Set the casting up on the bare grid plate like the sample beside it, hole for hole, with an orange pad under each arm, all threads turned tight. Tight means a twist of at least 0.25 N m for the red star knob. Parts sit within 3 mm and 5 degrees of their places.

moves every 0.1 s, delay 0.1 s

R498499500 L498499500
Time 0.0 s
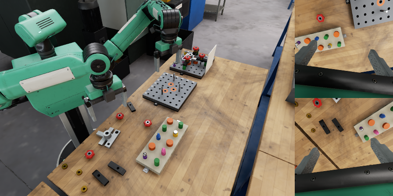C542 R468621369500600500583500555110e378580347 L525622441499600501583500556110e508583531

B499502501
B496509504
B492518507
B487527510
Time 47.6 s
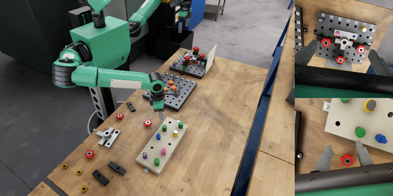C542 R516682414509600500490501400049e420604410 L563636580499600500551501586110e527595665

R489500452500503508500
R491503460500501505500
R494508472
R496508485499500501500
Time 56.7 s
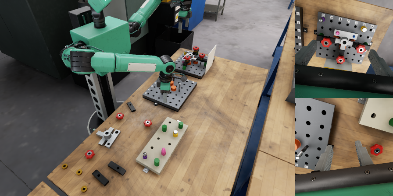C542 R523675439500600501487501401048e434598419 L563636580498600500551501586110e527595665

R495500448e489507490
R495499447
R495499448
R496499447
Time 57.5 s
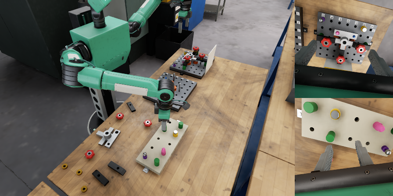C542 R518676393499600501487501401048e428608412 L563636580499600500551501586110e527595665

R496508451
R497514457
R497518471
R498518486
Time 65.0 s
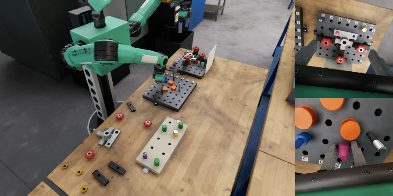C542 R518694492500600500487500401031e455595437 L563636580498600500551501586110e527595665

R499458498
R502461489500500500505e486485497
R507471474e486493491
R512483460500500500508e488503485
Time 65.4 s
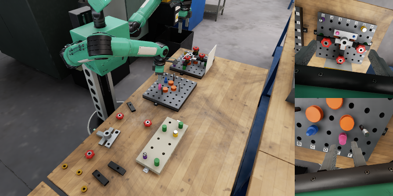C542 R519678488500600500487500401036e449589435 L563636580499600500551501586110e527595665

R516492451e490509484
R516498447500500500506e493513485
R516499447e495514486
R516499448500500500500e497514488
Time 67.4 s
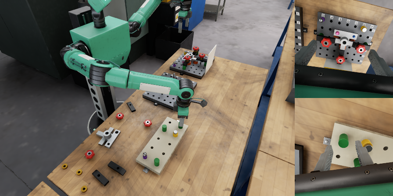C542 R542687412499600500487500401048e451616423 L563636580498600500551501586110e527595665

R498515501e505506503
R498516500e504507502
R499514500
R499512500
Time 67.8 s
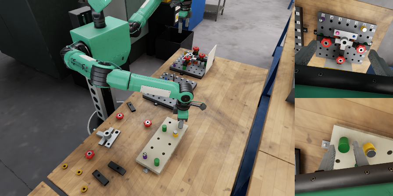C542 R542694413499600500487500401037e452619424 L563636580498600500551501586110e527595665

R499508500
R498504500
R498502500
hold
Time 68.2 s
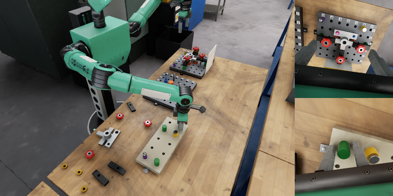C542 R542698413499600500487500401037e452620423 L563636580498600500551501586110e527595665

hold
R498499500500500500463
hold
hold
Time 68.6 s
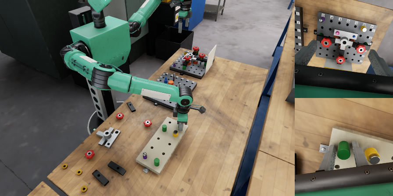C542 R542698412499600500487500401023e452620423 L563636580498600500551501586110e527595665

hold
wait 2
R499492500
R499486501
R499479503
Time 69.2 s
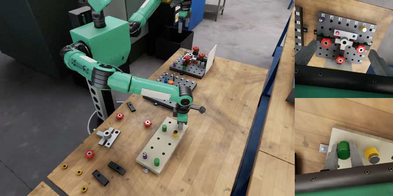C542 R542696412499600500487500401023e452619424 L563636580498600500551501586110e527595665

R500476507
R502478520
R505484534
R508490544
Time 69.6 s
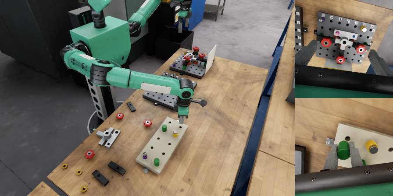C542 R543688419499600500487500401023e452613426 L563636580499600500551501586110e527595665

R508496549
R508498550
R508498551e516494520
R508498551e518496522
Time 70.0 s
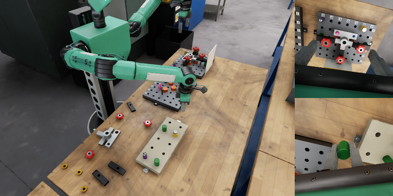C542 R548686440499600500487500401023e458610433 L563636580498600500551501586110e527595665

R509498550e518498523
R509499550e518500524
R508499549e518500525
R507499546
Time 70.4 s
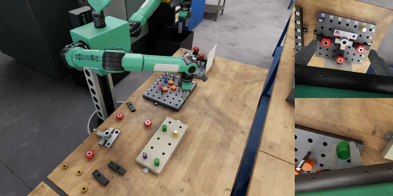C542 R553686462499600500487500401023e466609442 L563636580498600500551501586110e527595665

R507501542
R504506529
R501510516
R500508506
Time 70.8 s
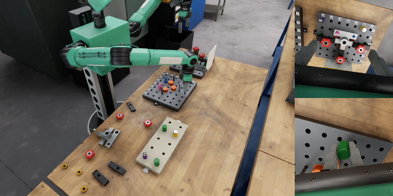C542 R557688478499600500487500401023e471610449 L563636580498600500551501586110e527594665

R499504501
hold
hold
R498499500
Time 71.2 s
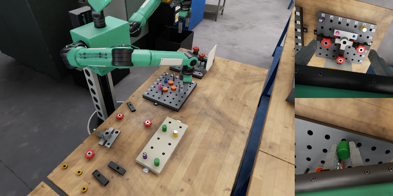C542 R557690479499600500487500401023e472611450 L563636580498600500551501586110e527594665

hold
hold
R499501500500500499500
R499504500
R498505500
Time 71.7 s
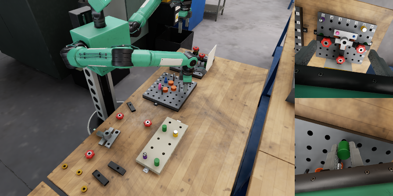C542 R557691479500600500487500401023e472612449 L563636580498600500551501586110e527594665

R498505500
R499505500
R499506500
R499506499
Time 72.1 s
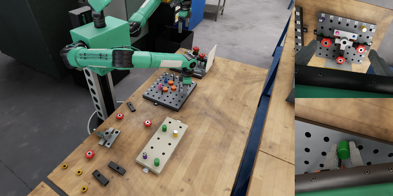C542 R557695479500600500487500401023e472613449 L563636580499600500551501586110e527594665

R499505499
R499502500
R499500500
hold
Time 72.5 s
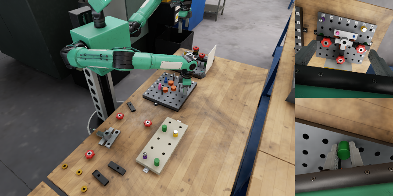C542 R557696479500600500487500401023e472614449 L563636580498600500551501586110e527594665

hold
R499499500500500499510
hold
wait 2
R498492500
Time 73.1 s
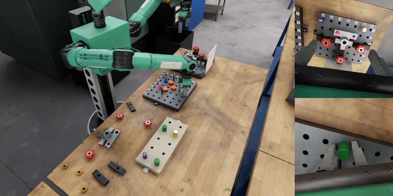C542 R557696479500600500487500401033e472614449 L563636580498600500551501586110e527594665

R498479500
R498470499
R497468498
R494474490500500500504
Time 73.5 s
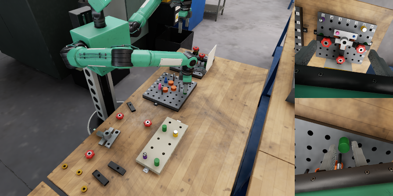C542 R557687478501600500487500401033e470609449 L563636580498600500551501586110e527594665

R488483477
R482492465500499501505
R478497457500498501500e480494475
R476498453500497500505
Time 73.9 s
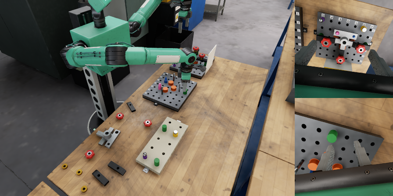C542 R551681467500600500489500401042e462605440 L563636580498600500551501586110e527594665

R476498453500497500500
R476500453500497500503
R476500453500497500500
R476499453500497500500
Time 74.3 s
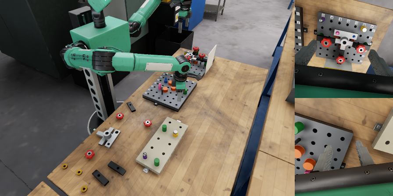C542 R541681447500600500493500400050e450604427 L563636580498600500551501586110e527595665

R476499453500497500500
R476499453500497500500
R476499452500497501500e477502483
R477502454500497501500
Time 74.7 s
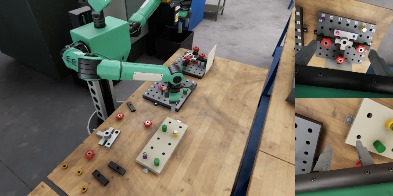C542 R530681426500600500498500400050e437605418 L563636580498600500551501586110e527595665

R478505456
R482510465
R488514478
R494513490499499500500
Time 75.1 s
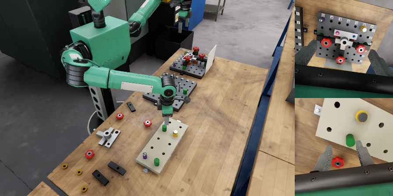C542 R521685410499600501500501400050e430609412 L563636580499600500551501586110e527595665

R497505497
R498500500
hold
hold
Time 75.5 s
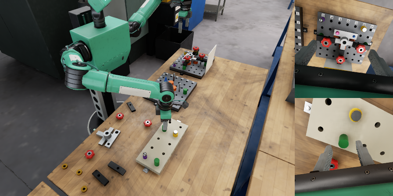C542 R520687408499600500501500400050e430609412 L563636580498600500551501586110e527595665

R499505500
R498511500501501499487
R498515500
R499515500500500500500
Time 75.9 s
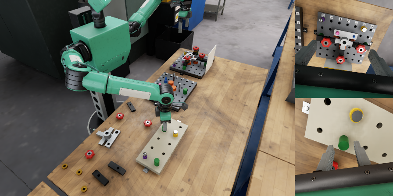C542 R520692408500600501500501400037e430612411 L563636580498600500551501586110e527595665

R499514500
R499512501
R499508500
R499504500
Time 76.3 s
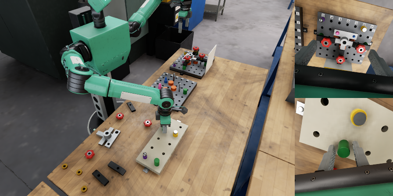C542 R520697408499600500500500400037e431614411 L563636580498600500551501586110e527595665

R498501500
hold
hold
R499499500500500500463
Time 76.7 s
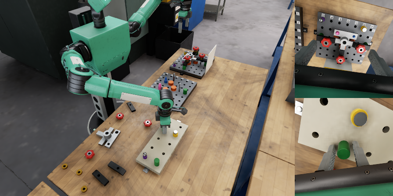C542 R520698408500600500500500400037e431615411 L563636580499600500551501586110e527595665

hold
hold
hold
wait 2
R499492500
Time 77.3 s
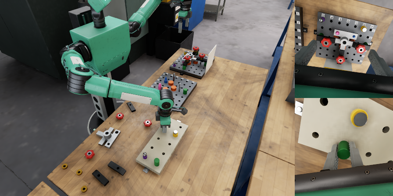C542 R520698408499600500500500400023e431615411 L563636580498600500551501586110e527595665

R499484500
R499471503e498485504
R499462509e499479506
R502459521
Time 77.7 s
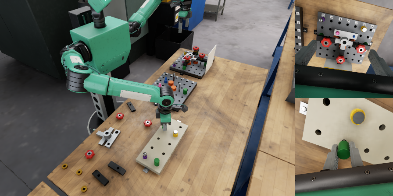C542 R520689409500600500500500400023e430608413 L563636580498600500551501586110e527595665

R506461533500499500500
R508470543500498500500
R510478549
R510486552500498500500
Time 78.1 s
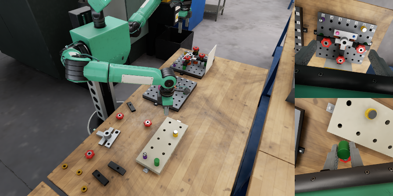C542 R524674425500600500502500400023e434600418 L563636580498600500551501586110e527595665

R510491553
R510494553501498500500e522491520
R510496554501497500500
R510497555500498499500
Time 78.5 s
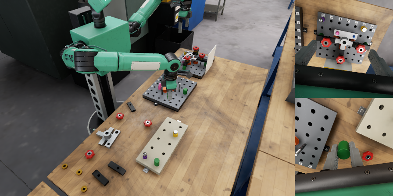C542 R530671448499600500505500400023e443596426 L563636580498600500551501586110e527595665

R510499554500498499500
R510499553500498500500
R510499553500498500500
R510498554500498500500
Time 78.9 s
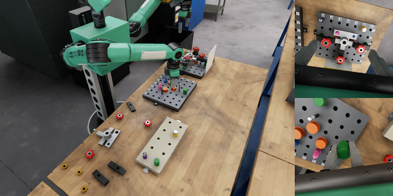C542 R536671472500600500508500400023e454595437 L563636580499600500551501586110e527595665

R509498553501498500500e524498532
R510498553501498499500
R510499554500498499500
R510501553500498500500
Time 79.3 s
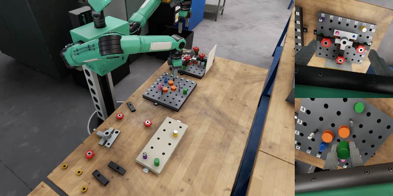C542 R542670496500600500511500401023e465594451 L563636580499600500551501586110e527595665

R509503552500498500500
R508510545
R506519535
R503530519
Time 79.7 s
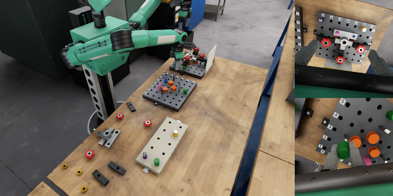C542 R547674517499600500513500401023e475598465 L563636580499600500551501586110e527594665

R500536506
R499531500
R498521500
R498509500
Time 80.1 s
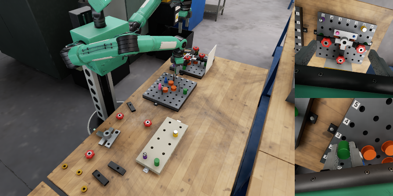C542 R548688520500600500513500401023e478605466 L563636580499600500551501586110e527594665

hold
hold
hold
R499501500
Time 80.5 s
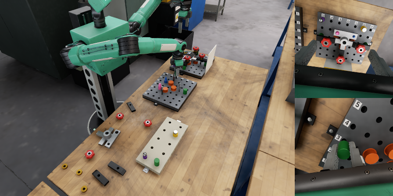C542 R548690520500600500513500401023e478606466 L563636580498600500551501586110e527594665

R499504500500500499500
R499505500
R498505499
R498506500
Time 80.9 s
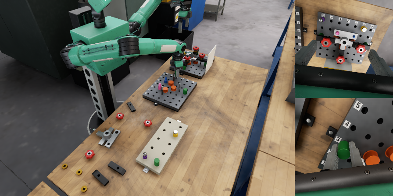C542 R548692520500600500513500401023e478607466 L563636580498600500551501586110e527594665

R499506500
R499506500
R499505500
hold
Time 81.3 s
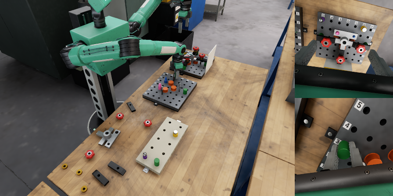C542 R548696520500600500513500401023e479609466 L563636580498600500551501586110e527594665

hold
hold
R498499500500500500510
hold
hold
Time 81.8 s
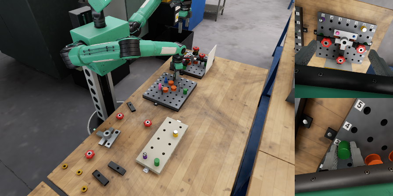C542 R548696520500600500513500401033e479609466 L563636580498600500551501586110e527594665

hold
R499492499
R499478499
R498464500e494482501
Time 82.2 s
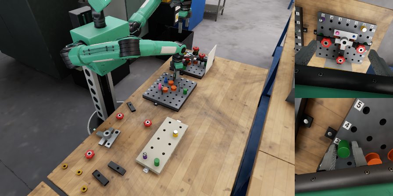C542 R548692520500600500513500401033e478607466 L563636580498600500551501586110e527594665

R498454500e492477502
R497456492500500500503e490479496
R494466479
R491479465500500500506
